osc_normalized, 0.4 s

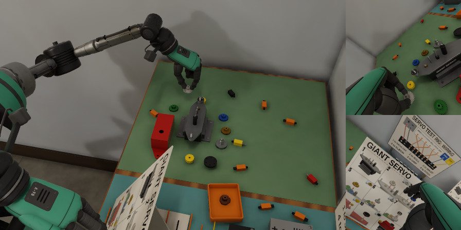R 486 -104 1053, 0 0 -100, 100 0 0, 96, tips 15 -12 123, 21 106 124, 4 106 125, -13 107 122, -28 104 102. L 573 506 861, 4 0 -100, -100 -2 -4, 1, tips 15 -35 124, 16 -58 126, 7 -44 67, -9 -41 59, -21 -41 53. Base. Camera 727 -357 1645, -16 67 -72, 98 22 -1

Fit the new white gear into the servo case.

[0.000, 0.000, 0.000, 0.000, 0.000, 0.000, -1.00, 0.000, 0.000, 0.000, 0.000, 0.000, 0.000, 0.000, 0.000, 0.000, 0.000, 0.000, 0.000, 0.000, 0.000, 0.000, 0.193, -0.425, 0.230, 0.000, 0.000, 0.000, 1.00, 0.000, 0.000, 0.000, 0.000, 0.000, 0.000, 0.000, 0.000, 0.000, 0.000, 0.000, 0.000, 0.000, 0.000, 0.000, 0.000, 0.000, 0.000]
